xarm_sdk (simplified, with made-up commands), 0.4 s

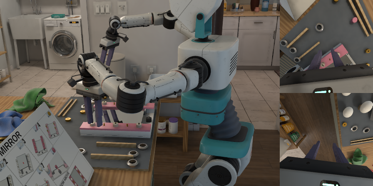R 674 -153 173, 32 -2 -95, 7 100 0, 56. L 403 375 96, -1 -3 -100, 98 -19 0, 40. Base. Camera -273 1343 651, 41 -84 -35, -90 -43 -2
right.set_servo_cartesian([673.6, -153.0, 173.2, 180.0, 18.8, 176.2])
right.set_gripper_position(373)
left.set_servo_cartesian([403.4, 375.4, 96.1, -179.9, 1.9, 79.3])
left.set_gripper_position(268)
base.move(0.0, 0.0, 0.0)

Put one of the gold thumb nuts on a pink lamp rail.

right.set_servo_cartesian([673.6, -152.9, 173.4, 180.0, 18.8, 176.2])
left.set_servo_cartesian([427.3, 414.8, 94.2, -180.2, 2.5, 122.2])
